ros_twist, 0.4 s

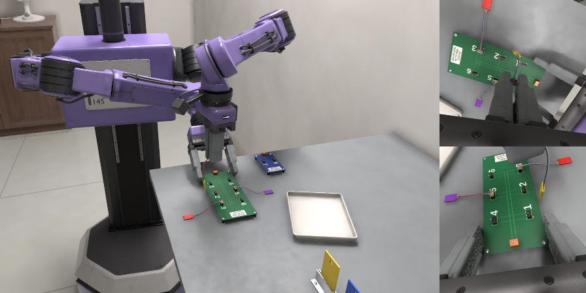R 466 231 21, 78 8 -63, 11 -99 1, 79. L 517 214 103, 2 -3 -100, -96 -27 -1, 9. Camera 1236 74 519, -86 18 -48, 20 98 1

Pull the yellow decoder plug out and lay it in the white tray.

right_twist: {linear: {x: 0.000, y: 0.000, z: 0.000}, angular: {x: 0.00, y: 0.00, z: 0.00}}
right_gripper: {position: 0.069}
left_twist: {linear: {x: 0.098, y: 0.128, z: 0.016}, angular: {x: -0.11, y: -0.11, z: 0.69}}
left_gripper: {position: 0.000}
